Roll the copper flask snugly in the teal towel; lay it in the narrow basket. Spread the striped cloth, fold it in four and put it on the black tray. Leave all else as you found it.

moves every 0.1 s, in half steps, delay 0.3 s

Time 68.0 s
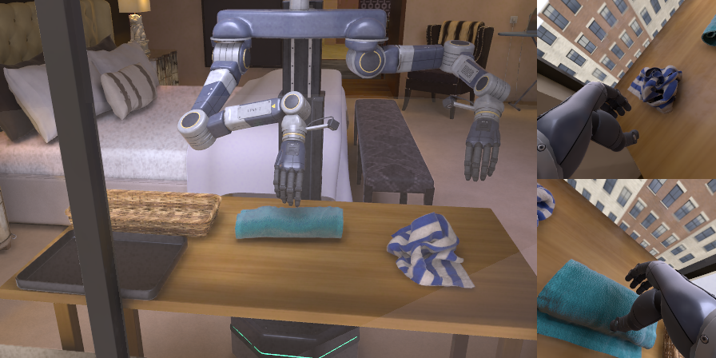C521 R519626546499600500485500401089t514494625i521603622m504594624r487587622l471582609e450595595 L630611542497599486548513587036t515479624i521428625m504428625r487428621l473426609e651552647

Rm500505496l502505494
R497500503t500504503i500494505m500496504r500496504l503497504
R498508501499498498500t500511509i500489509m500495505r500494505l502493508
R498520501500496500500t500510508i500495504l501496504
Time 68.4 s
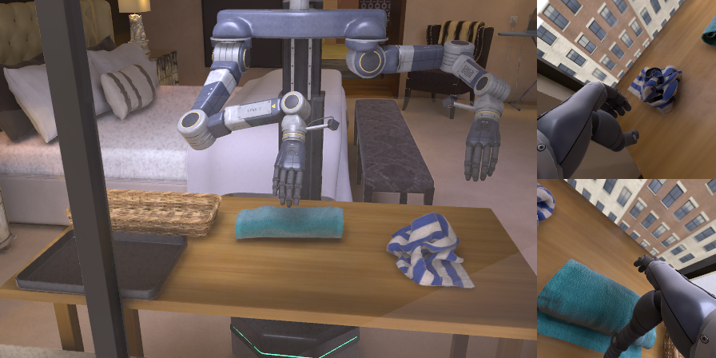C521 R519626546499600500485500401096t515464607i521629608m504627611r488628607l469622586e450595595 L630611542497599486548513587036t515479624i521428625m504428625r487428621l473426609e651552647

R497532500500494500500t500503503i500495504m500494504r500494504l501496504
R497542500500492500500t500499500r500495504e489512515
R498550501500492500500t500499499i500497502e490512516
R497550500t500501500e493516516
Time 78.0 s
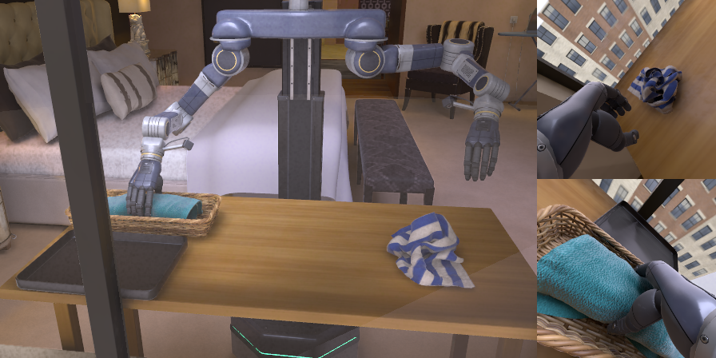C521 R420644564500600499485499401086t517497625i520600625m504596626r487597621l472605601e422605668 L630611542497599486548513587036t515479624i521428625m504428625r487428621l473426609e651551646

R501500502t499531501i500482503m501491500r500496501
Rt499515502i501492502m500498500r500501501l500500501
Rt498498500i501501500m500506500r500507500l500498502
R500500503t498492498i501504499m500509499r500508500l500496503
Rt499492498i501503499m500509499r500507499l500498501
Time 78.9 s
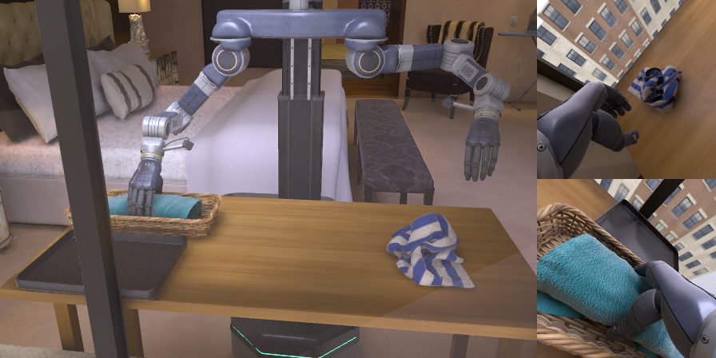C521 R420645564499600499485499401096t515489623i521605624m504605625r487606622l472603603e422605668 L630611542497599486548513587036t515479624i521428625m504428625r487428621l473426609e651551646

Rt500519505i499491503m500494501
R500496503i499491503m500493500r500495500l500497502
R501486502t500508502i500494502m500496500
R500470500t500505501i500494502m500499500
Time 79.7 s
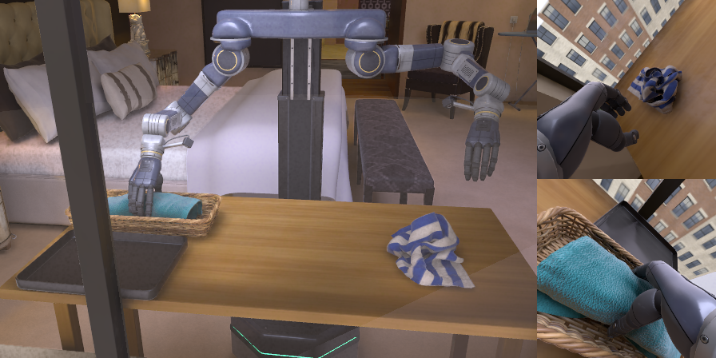C521 R420642564500600500485500401091t515494625i521602625m504599626r487598622l472597606e421604667 L630611542497599486548513587036t515479624i521428625m504428625r487428621l473426609e651551646

R540440500497496500500
R561450501494494502500r500507500
R582460501491492502500
R595464500491490502500r500502500l499504498e499506472
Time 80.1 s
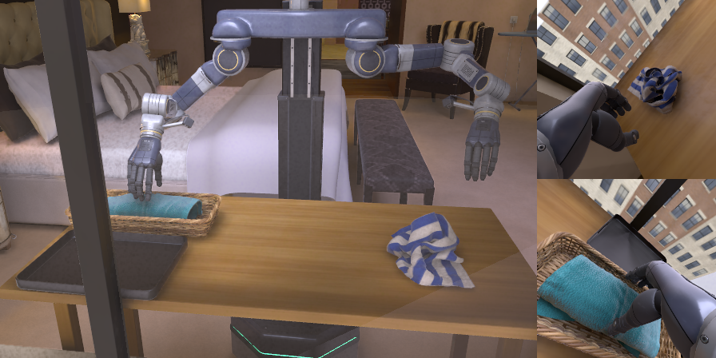C521 R422627564500600499486499401091t515495625i521601626m504600626r487599622l473597606e415598665 L630611542497599486548513587036t515479624i521428625m504428625r487428621l473426609e651551646

R599466502491490502500e498502460
R598466501491490502500e498504452
R598466501490490501500e501504439
R593468502490492501500e503500432
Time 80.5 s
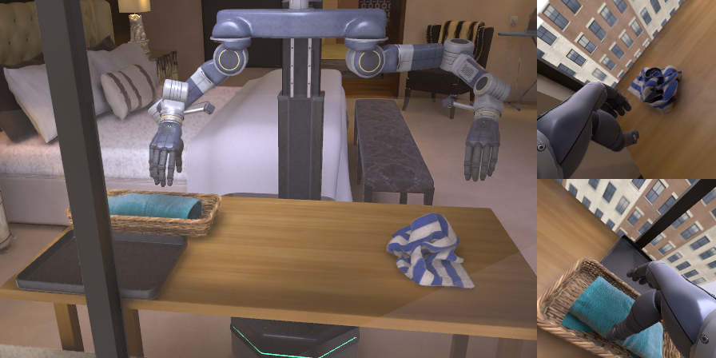C521 R439617564498600494491493401096t515488623i521605624m504606626r487606622l473601604e414599660 L630611542497599486548513587036t515479624i521428625m504428625r487428621l473426609e651551646

R585472501493492501500
R568476500493492501500
R545484501
R524490503497498500500
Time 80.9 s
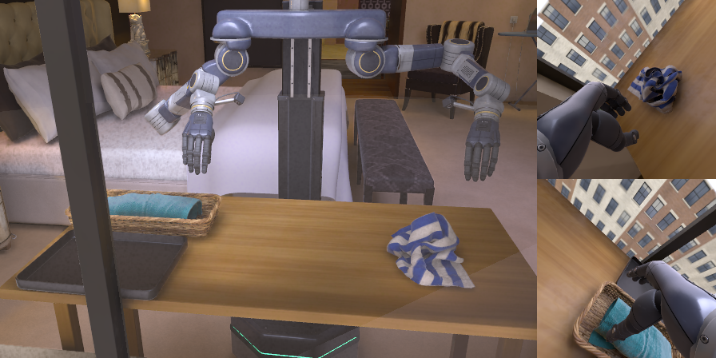C521 R461610563497599486498486401096t515488623i521605624m504606626r487606622l472604603e414599647 L630611542497599486548513587036t515479624i521428625m504428625r487428621l473426609e651551646

R508496503
hold
hold
hold
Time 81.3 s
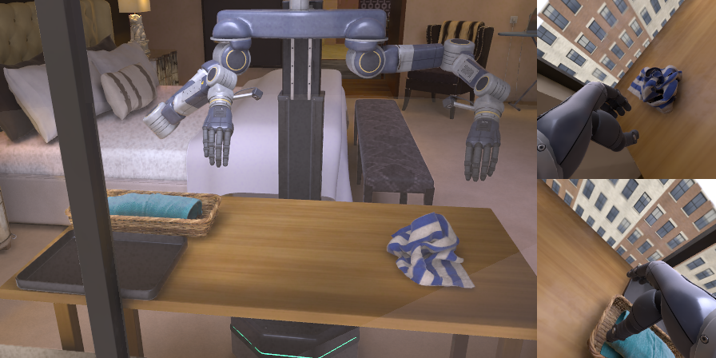C521 R472606563497598483502483402096t515488623i521605624m504606626r487606622l472604603e416599637 L630611542497599486548513587036t515479624i521428625m504428625r487428621l473426609e651551646

hold
R496500501
hold
hold
hold
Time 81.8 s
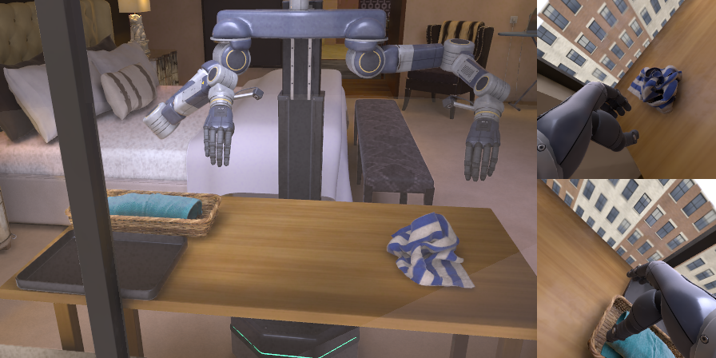C521 R472606563497598483502483402096t515488623i521605624m504606626r487606622l472604603e416599636 L630611542497599486548513587036t515479624i521428625m504428625r487428621l473426609e651551646

L497502490t500502500i500498500m500498500r500498500l500498500
L489506475502500499500
R498500501 L481514453503502497500
L474518433e503502421
L468522419503502500500e496504403
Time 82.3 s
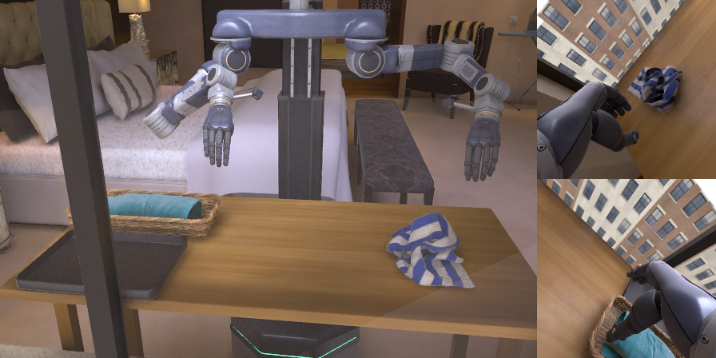C521 R472606563497598483502483402096t515488623i521605624m504606626r487606622l472604603e416599637 L630611541497599486548513587036t515479624i521428625m504428625r487427621l473425609e651552645

L466524411504502499500e490506396
L463526411503502497500e481514395
L464528415503502497500e474520399
L465534422504504499500e467526409
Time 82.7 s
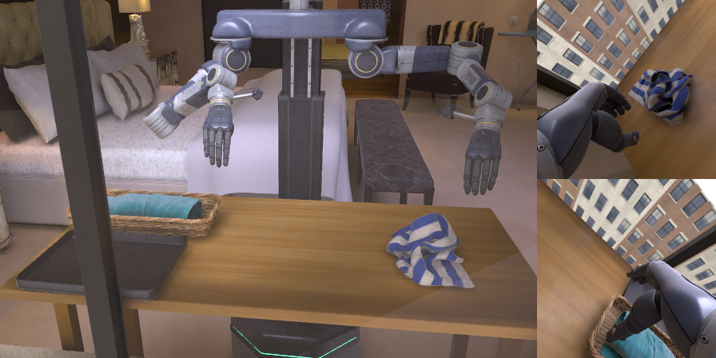C521 R472606563497598483502483402096t515488623i521605624m504606626r487606622l472604603e416599637 L625616527498599489549511586039t515480624i521426625m504426625r487426621l473424609e651552629

L464542430e464528418
L464546436504502499500
L466550442504502499500
L469546448503502497500
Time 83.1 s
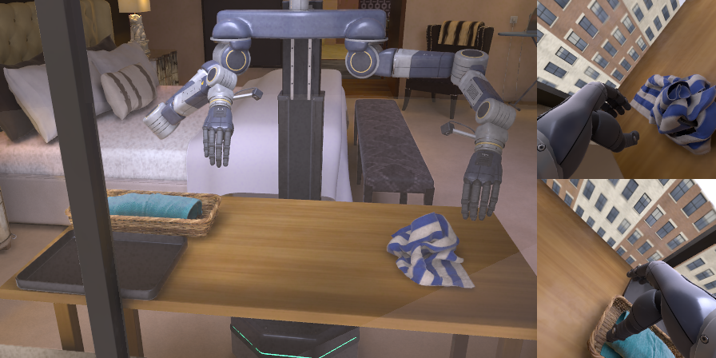C521 R472606563497598483502483402096t515488623i521605624m504606626r487606622l472604603e416599637 L617623507499600493551507586039t515480624i521426625m504426625r487426621l473424609e646556607

L474540457503502497500
L481528469502502499500
L487518482502502499500
L494506492
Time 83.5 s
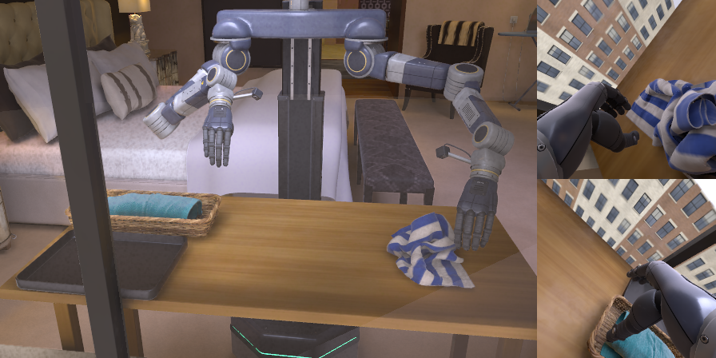C521 R472606563497598483502483402096t515488623i521605624m504606626r487606622l472604603e416599637 L609634494499600497553503585039t515480624i521426625m504426625r487426621l473424609e636564591

hold
hold
hold
hold
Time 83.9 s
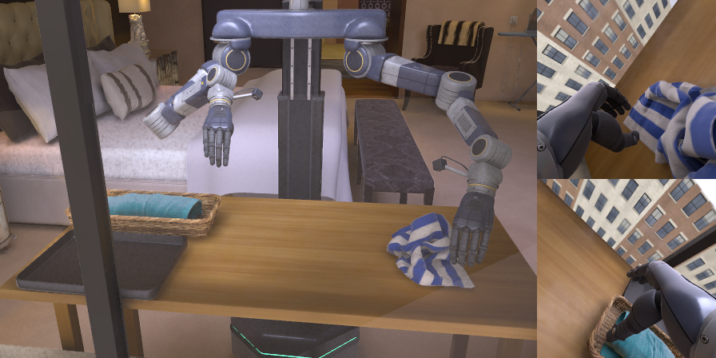C521 R472606563497598483502483402096t515488623i521605624m504606626r487606622l472604603e416599637 L606639489500600499554501584039t515480624i521426625m504426625r487426621l473424609e629567585

hold
hold
L498496504
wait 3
L496508498500498500500
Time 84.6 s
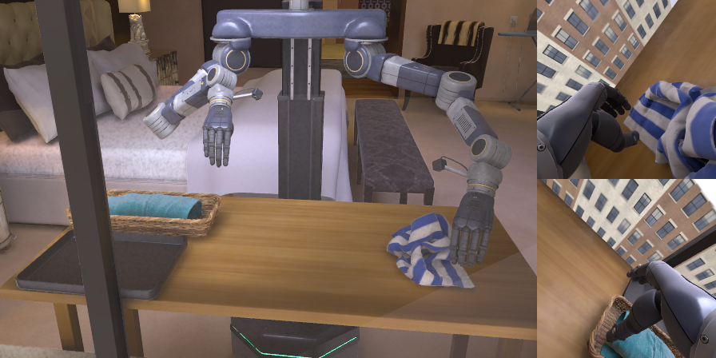C521 R472606563497598483502483402096t515488623i521605624m504606626r487606622l472604603e416599637 L606639489500600498554501584039t515480624i521426625m504426625r487426621l473424609e630567585

L495520497500496500500
L493532495501496502500e481516487
L493538495500496503500e479522484
L496538495
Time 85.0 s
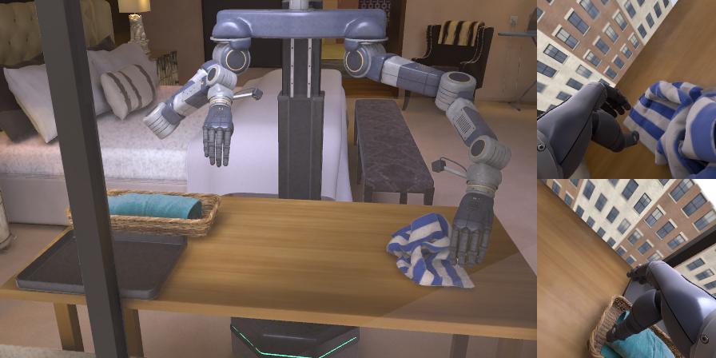C521 R472606563497598483502483402096t515488623i521605624m504606626r487606622l472604603e416599637 L606640489500600498553501585039t515480624i521426625m504426625r487426621l473424609e629568585

L496532498
L498524501
L500514503
hold
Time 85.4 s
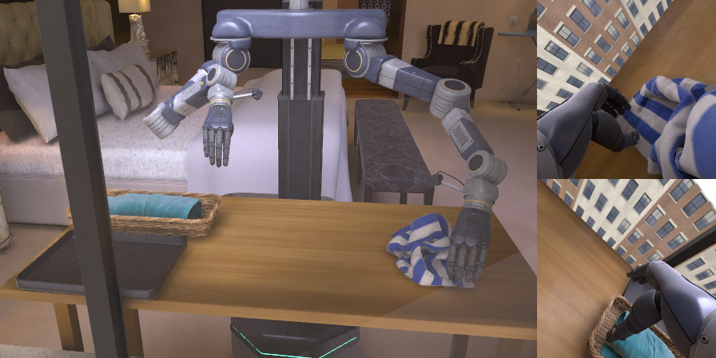C521 R472606563497598483502483402096t515488623i521605624m504606626r487606622l472604603e416599637 L605648487499600499551502586039t515480624i521426625m504426625r487426621l473424609e625572582

Lt500499500
hold
hold
hold
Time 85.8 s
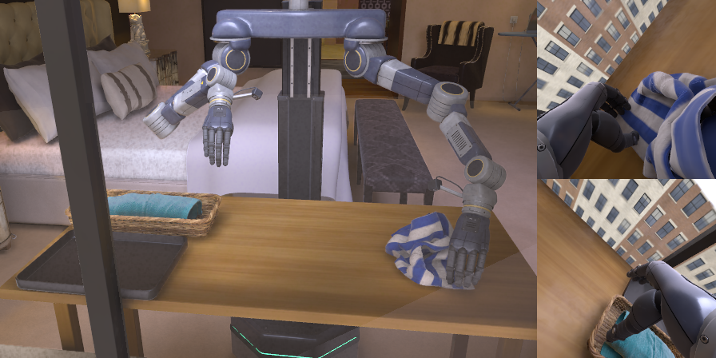C521 R472606563497598482502483402096t515488623i521605624m504606626r487606622l472604603e416599637 L605651487499600498551502586039t515481624i521426625m504426625r487426621l473424609e624574582

Lt500498501i500501501m501503500r500502500l500503500
Lt500496500i500504500m500505500r500505500l500506500
Lt500495500m500505500
Lt500495500i500506500m500505500r500505500l500505500
Lt500495500m500505500r500504500l500505500
Lt500495500i500504500m500505500r500504500l500505500
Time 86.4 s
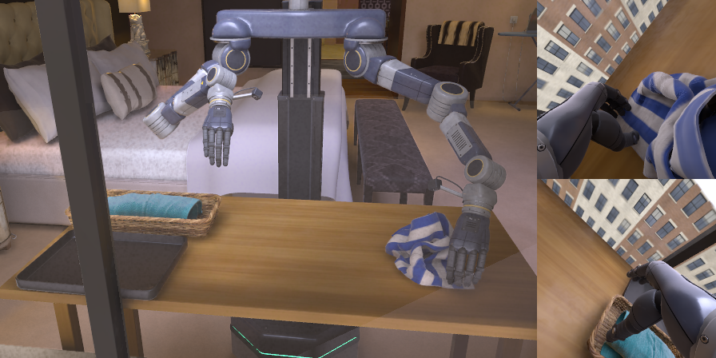C521 R472606563497598483502483402096t515488623i521605624m504606626r487606622l472604603e416599637 L605650487499600499551502586036t515480624i521428625m504430625r487429621l472428609e624574582

Lt500495500i500506500m500505500r500504500l500505500
Lt500494500m500505500r500504500l500505500
Lt500494500i500505500m500505500r500504500l500505500
Lt500494500i500506500m500505500r500504500l500505500
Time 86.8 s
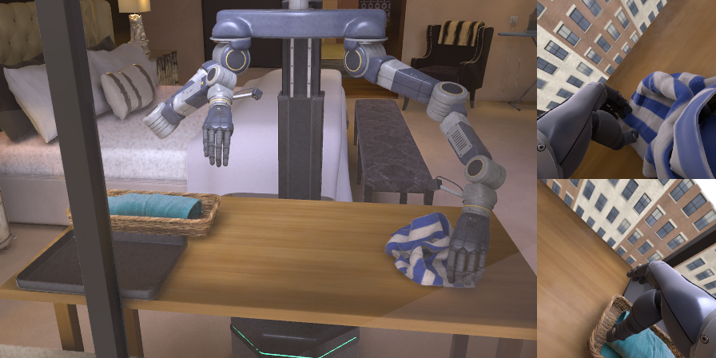C521 R472606563497598483502483402096t515488623i521605624m504606626r487606622l472604603e416599637 L605650487499600499551502586027t515477625i521433625m504435625r487434621l472434609e624574582

Lt501493500i500506500m500505500r500504500l500505500
Lt501493500i500506500m500505500r500505500l500505500
Lt501493500i500506500m500506500r500505500l500505500
Lt500493500i500506500m500506500r500505500l500505500
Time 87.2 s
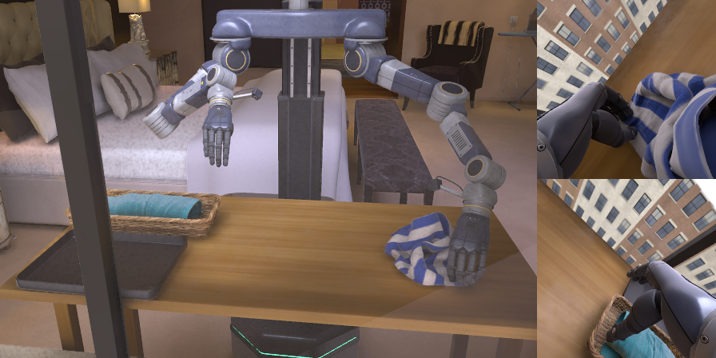C521 R472606563497598483502483402096t515488623i521605624m504606626r487606622l472604603e416599637 L605650487499600499551502586016t514472625i521440626m504441626r487439621l472440609e624574582

Lt500492499i500507499m500506499r500505500l500505500
Lt500492499i500507498m500506499r500505500l501505500
Lt501492499r500505500
Lt501490497i499505498m500502499r500506500
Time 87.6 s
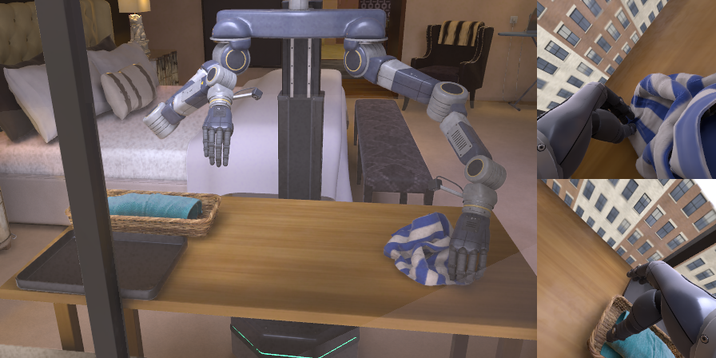C521 R472606563497598483502483402096t515488623i521605624m504606626r487606622l472604603e416599637 L605650487499600498551502586003t515465625i521447626m504448626r487445621l472446609e624574582

Lt503478492i499511496m501506497l500501500
Lt504469486i498517493m501509495
Lt504468485
Li497516492
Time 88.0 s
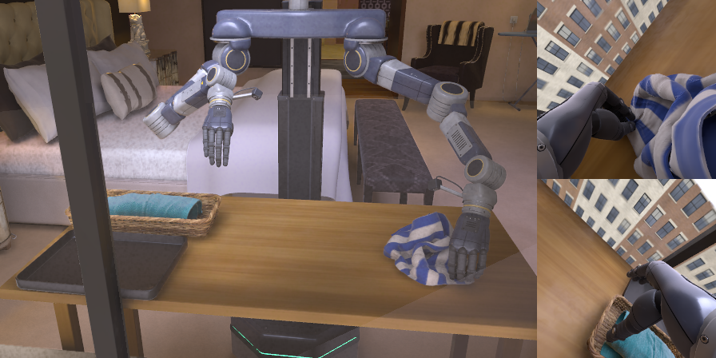C521 R472606563497598483502483402096t515488623i521605624m504606626r487606622l472604603e416599637 L605650487499600498551502586000t514463625i521449625m504450626r487451622l473450609e624574582

hold
Lt505469486
hold
hold
Li496515493
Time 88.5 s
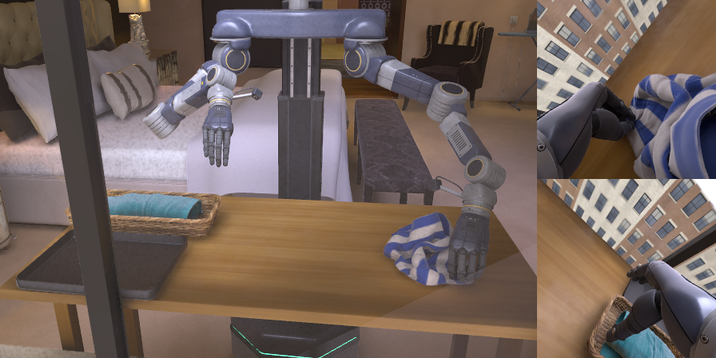C521 R472606563497598483502483402096t515488623i521605624m504606626r487606622l472604603e416599637 L605650487499600498551502586000t513461625i522452625m503450625r487453621l472451609e624574582

hold
Le494522505
L500504503e491534508
Le490534506
Le487532506
Le485530507
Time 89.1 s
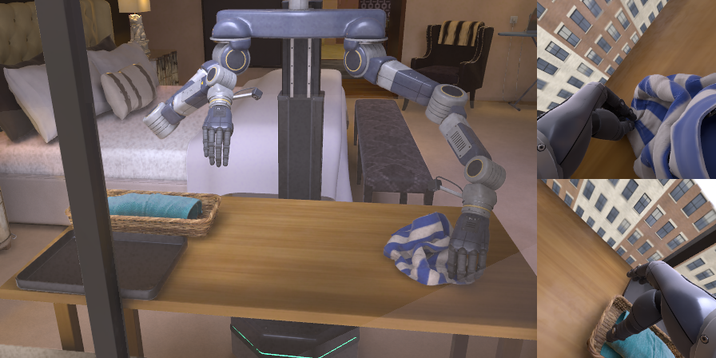C521 R472606563497598483502483402096t515488623i521605624m504606626r487606622l472604603e416599637 L605650487499600498551502586000t514461625i523452625m503450625r487453621l472451609e623576582

Le484528506
Le483530504
Rt500502501i500499501 Le481528503
Rt500514502i500491501m500491500r500491500l500493504 L500498503
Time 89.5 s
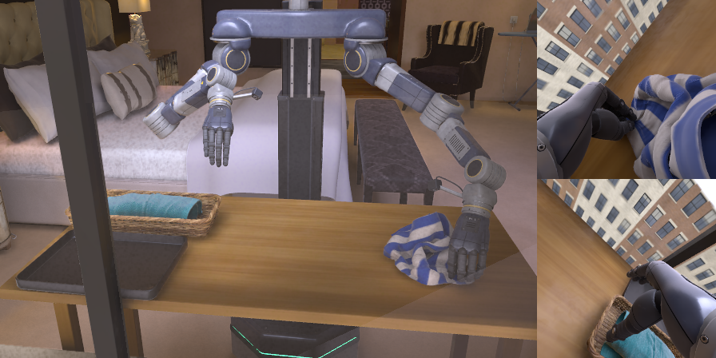C521 R472606563497598483502483402096t515488623i521605624m504606626r487606622l472604603e416599637 L605650487499600498551502586000t514461625i523452625m503450625r487453621l472451609e622583584

Rt500516502i500489501m500489500r500488500l500491505 L500488503502500499500
Rt500513500i500487500m500489499r500489500l500491504 L497468505502498499500
Rt500508500i500489500m500489500r500489500l500490504 L488444508
Rt500509500i500489500m500488500r500489500l500488502 L476428512499498498500
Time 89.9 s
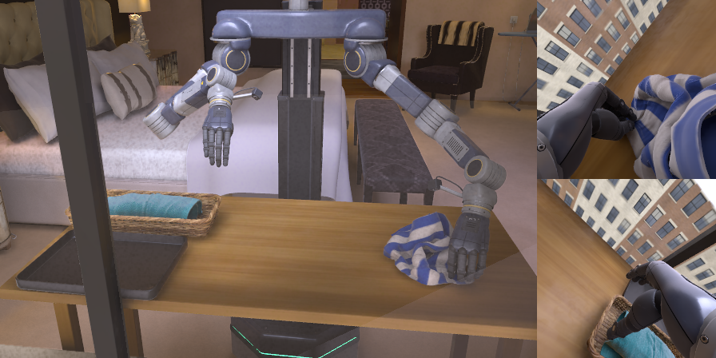C521 R472606563497598483502483402089t515496625i521599626m504601626r487601622l472600604e416599637 L605650487499600499551502586000t514460624i523452625m503450626r487453621l472451609e619587585

Rt500513500i500488500m500488500r500489500l499488501 L460420518497496500500
Ri500489500m500488500r500488500l500491499 L447420524496494501500
Rt500509500i500495500m500489500r500489500l500498499 L438418526494492502500
Rt500502500i501495500m500495500r500495500l500497500 L435418529493492504500
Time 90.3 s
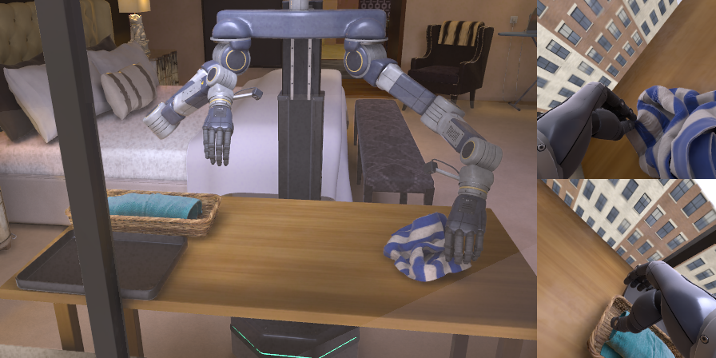C521 R472606563497598483502483402061t515509625i521584626m504586626r487587622l473585610e416599637 L601638489500600498550502587000t514460624i524452625m503450626r487453621l472451609e623585587

Rt500502500m500496500r500496500 L432420529493492504500
Rt500504499i500496500 L432420529494492502500
Rt501513497i500493499m500495499 L434418527494492502500
Rt500501500i499500500m500499500l500499500 L432418529494492502500e503470485
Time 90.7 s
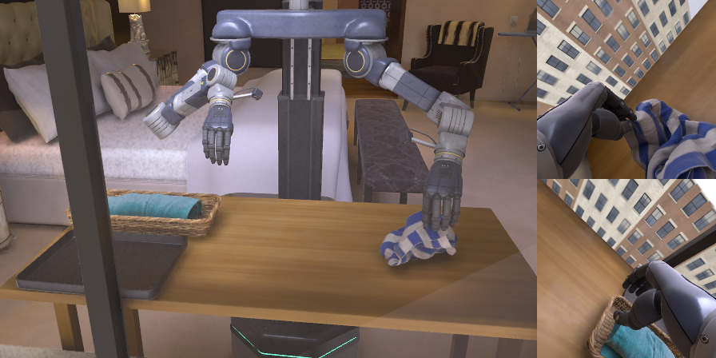C521 R472606563497598483502483402042t515519625i521575626m504575625r487576622l473578609e416599637 L588620494499600493545507589000t514460624i524452625m503450626r487453621l472451609e629583592

Ri500502500 L432420529494492502500
L434420530493492501500e489476475
Rt500497500 L434420530493492501500e481478469
L432420529493492504500e477470464
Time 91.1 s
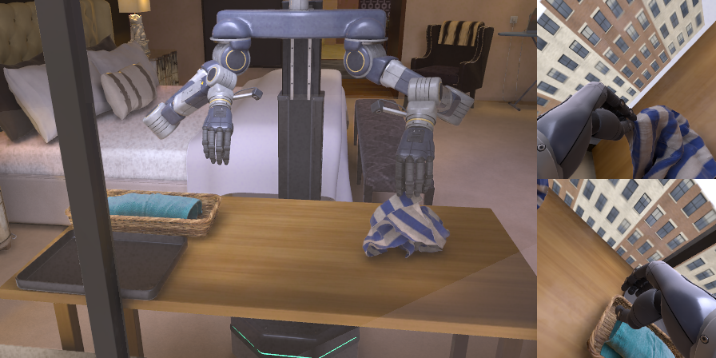C521 R472606563497598483502483402032t515525624i521571625m504572625r487574622l473576609e416599637 L573602500498599488539512591000t514460624i524452625m503450626r487453621l472451609e630578590

L432420529493494504500e475460461
L434420530493494504500e471454459
L434420530493494504500e468450459
L432420529493494504500e462446459
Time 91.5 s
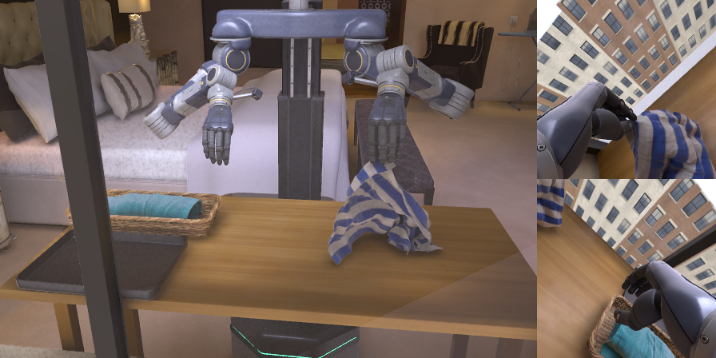C521 R472606563497598483502483402038t515520624i521574625m504573625r487574622l473576609e416599637 L558585506497598482533518593000t514460624i524452625m503450626r487453621l472451609e627572584

L432420529491494502500
L434420530490494503500
L434422530491494505500
L435422529493494504500
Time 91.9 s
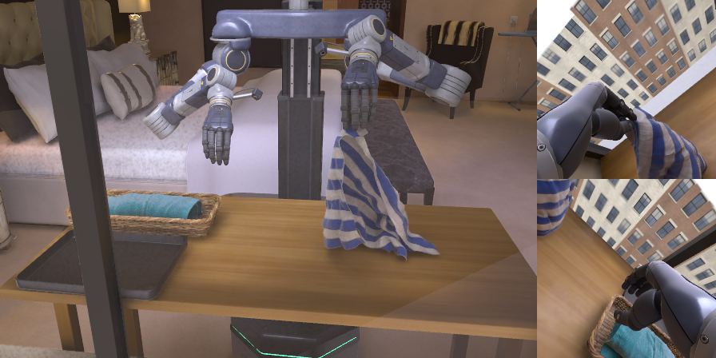C521 R472606563497598483502483402038t515520624i521574625m504573625r487574622l473576609e416599637 L544567512496597476528524593000t514460624i524452625m503450626r487453621l472451609e620561575

L434422530491494502500e438436474
L434420530490494503500e433430481
L434420530490494503500e433434486
L435422529493494504500e427438491
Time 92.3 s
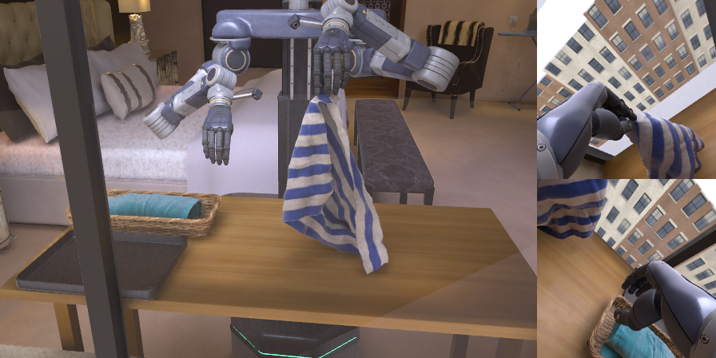C521 R472606563497598483502483402038t515520624i521574625m504573625r487574622l473576609e416599637 L529550518495595469523531592000t514460624i524452625m503450626r487453621l472451609e608549568

L437424528493494504500e426442497
L453438525491494502500e442452502
L477458519494496502500e470470505
L513490510497498503500
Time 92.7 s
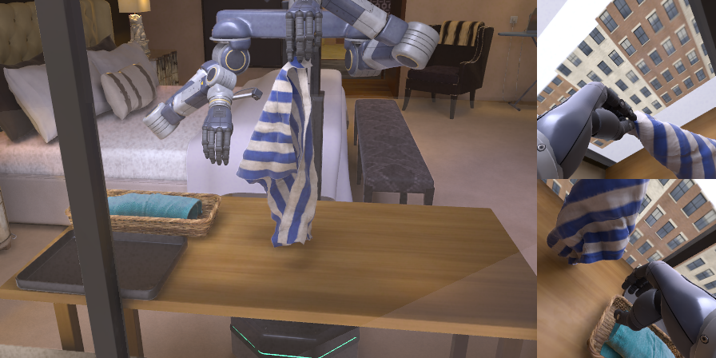C521 R471606563497598483502483402038t515520624i521574625m504573625r487574622l473576609e416599637 L514533524494593463517537591000t514460624i524452625m503450626r487453621l472451609e593534564

L550522500
L576544490503498500500e576532506
L589552487507498499500e587538513
L590554489507500499500e587546518
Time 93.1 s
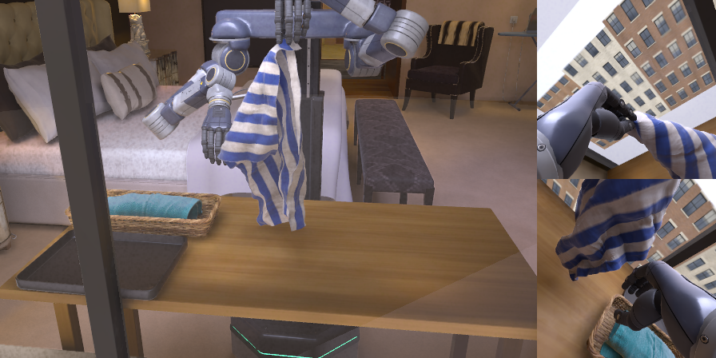C521 R471606563497598483502483402038t515520624i521574625m504573625r487574622l473576609e416599637 L511526526494591459514541590000t514460624i524452625m503450626r487453621l472451609e586528565

L590554489507500499500
L590556489509500498500
R501500502 L590556489509500498500
R507502499503500500500 L587558489509500498500e568558539
